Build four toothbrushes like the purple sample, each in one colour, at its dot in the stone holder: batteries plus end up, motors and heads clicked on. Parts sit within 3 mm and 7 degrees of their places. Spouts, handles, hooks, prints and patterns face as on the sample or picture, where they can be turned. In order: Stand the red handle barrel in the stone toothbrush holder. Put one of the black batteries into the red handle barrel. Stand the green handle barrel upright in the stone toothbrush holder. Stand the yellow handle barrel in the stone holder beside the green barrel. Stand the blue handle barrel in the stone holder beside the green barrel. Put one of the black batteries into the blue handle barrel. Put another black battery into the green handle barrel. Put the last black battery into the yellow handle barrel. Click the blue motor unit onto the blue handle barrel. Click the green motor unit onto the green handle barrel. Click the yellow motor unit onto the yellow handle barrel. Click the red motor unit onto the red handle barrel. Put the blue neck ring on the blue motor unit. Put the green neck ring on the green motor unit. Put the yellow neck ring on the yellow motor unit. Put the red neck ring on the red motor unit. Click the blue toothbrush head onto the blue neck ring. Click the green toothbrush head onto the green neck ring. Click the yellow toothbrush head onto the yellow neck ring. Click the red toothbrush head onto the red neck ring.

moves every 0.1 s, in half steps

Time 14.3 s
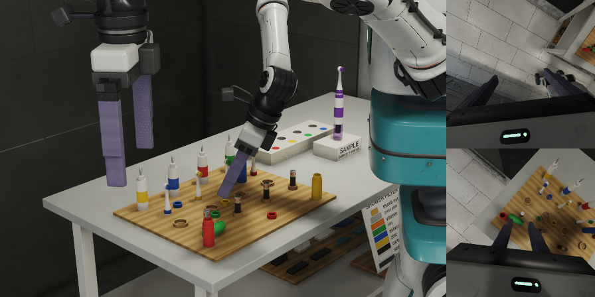C521 R496666615458590509521500598043e529564671 L466599488500600500516500599128e537531463

hold
hold
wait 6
R491502489500502496500
R483506479498504492500
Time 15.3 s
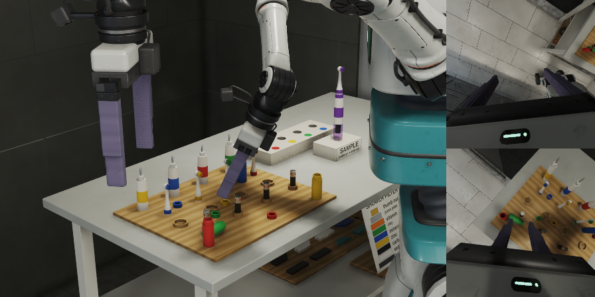C521 R496667614459591509521500598043e528564670 L466599488500600500516500599128e537531463

R476512466495508484500
R473516458494512476500
R473520454492512471500
R475522456492512475500
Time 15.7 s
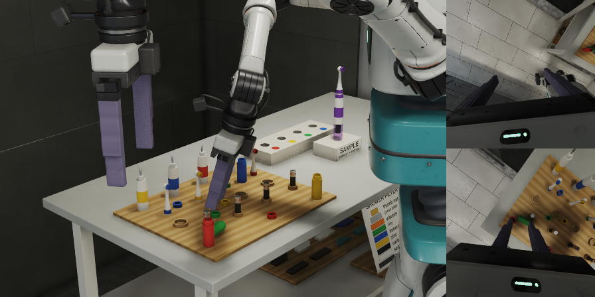C521 R490670605476597508529500596043e524567663 L466599488500600500516500599128e537531463

R482520471495508484500
R491518485
R496510494498500498500
hold
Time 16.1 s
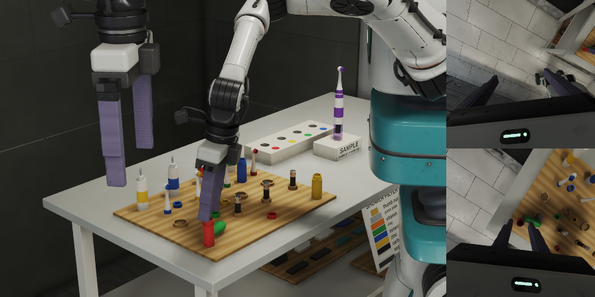C521 R487674601484598506532500595043e523571658 L466599488500600500516500599128e537531463

R500500500
hold
hold
R500512502
